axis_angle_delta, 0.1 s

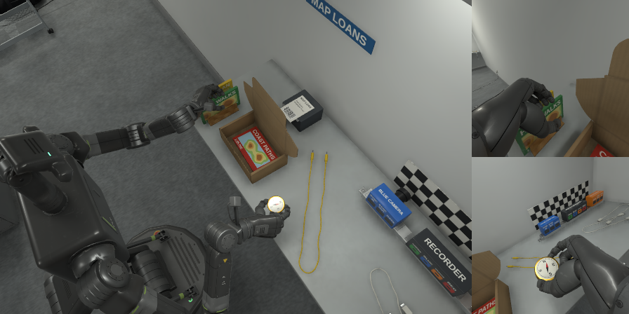R 531 -252 180, 61 50 -62, 64 -77 0, 30, tips 18 15 125, 18 75 126, 6 45 63, -10 42 56, -22 42 51. L 597 203 169, 63 -3 -78, -43 -85 -31, 36, tips 15 -22 124, 21 -72 125, 4 -74 125, -13 -71 121, -27 -73 109. Base. Camera 321 -563 1185, 17 46 -87, 85 -52 -10

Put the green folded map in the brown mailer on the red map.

right position: 0.0 0.0 0.0; rotation: -0.66 -0.75 -0.08 0.1; gripper: 1.5; thumb: 0.2 3.2 -0.8; index: 0.2 -3.2 -1.0; middle: 0.0 0.0 0.0; ring: 0.0 0.0 0.0; little: 0.1 -0.1 0.1
left position: -0.2 2.3 -0.7; rotation: -0.30 -0.31 0.90 9.4; gripper: 2.7; thumb: 0.0 -0.4 0.0; index: 0.0 0.4 0.0; middle: 0.0 0.5 0.0; ring: 0.0 0.3 0.0; little: 0.0 0.3 0.0
base: 0.0 0.0 0.0
